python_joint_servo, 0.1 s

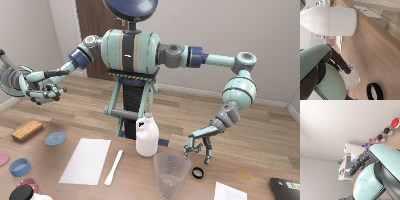R joints 59 25 -29 90 -74 56 -106, 589 -15 1133, -36 91 22, 85 41 -33, 34, tips 15 13 125, 16 80 125, 7 44 74, -10 40 66. L joints 65 95 -86 114 -41 26 53, 474 400 819, 73 1 -69, -1 100 -1, 39, tips 15 -10 125, 15 -83 125, 7 -44 74, -10 -41 66. Torso joints 284. Camera 943 304 1348, -83 -17 -53, -23 97 5
right.servo_j([1.024, 0.430, -0.501, 1.568, -1.300, 0.986, -1.843])
right.gripper.move(0.034)
right.move_thumb(0.015, 0.013, 0.125)
right.move_index(0.016, 0.080, 0.125)
right.move_middle(0.007, 0.044, 0.074)
right.move_ring(-0.010, 0.040, 0.066)
left.servo_j([1.143, 1.664, -1.500, 1.989, -0.723, 0.455, 0.924])
left.gripper.move(0.039)
left.move_thumb(0.015, -0.010, 0.125)
left.move_index(0.015, -0.083, 0.125)
left.move_middle(0.007, -0.044, 0.074)
left.move_ring(-0.010, -0.041, 0.066)
torso.move(0.284)

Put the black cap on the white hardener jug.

right.servo_j([1.025, 0.430, -0.502, 1.566, -1.301, 0.987, -1.843])
right.gripper.move(0.039)
right.move_thumb(0.015, 0.010, 0.124)
right.move_index(0.015, 0.084, 0.125)
right.move_ring(-0.010, 0.040, 0.067)
left.servo_j([1.142, 1.664, -1.498, 1.989, -0.727, 0.455, 0.928])
left.move_index(0.016, -0.084, 0.125)
left.move_middle(0.006, -0.044, 0.074)
